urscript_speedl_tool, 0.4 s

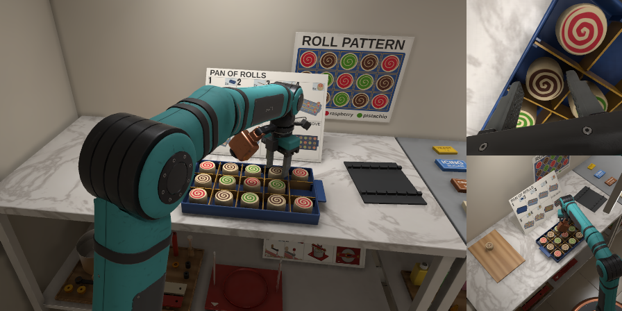R 146 548 831, 0 100 0, 62 0 -78, 55. Base. Camera 599, 1 52 85, 100 -2 0

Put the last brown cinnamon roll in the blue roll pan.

speedl(in_tool([-0.079, -0.152, -0.075, 0.00, 0.00, 0.00]), a=5)
rq_move(127)
set_base([0.000, 0.000, 0.000])
